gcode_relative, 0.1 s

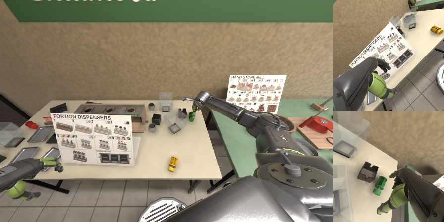R 551 -422 98, -7 4 -100, 84 -54 -8, 67, tips 15 -9 124, 15 102 125, 6 44 74, -10 40 66, -22 39 59. L 332 300 253, 0 0 -100, -82 58 0, 59, tips 15 -10 125, 24 -84 125, 6 -84 126, -10 -40 66, -22 -39 60. Base. Head -21 45. Camera 99 -30 675, 66 -26 -71, -37 -93 0

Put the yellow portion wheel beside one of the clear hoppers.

T1 G91 G1 X-20.6 Y10.4 Z0.2 A-0.1 B-0.3 C-0.7 S66.6
T2 G91 G1 X-0.4 Y-0.1 Z0.2 A0.0 B0.0 C0.0 S58.9
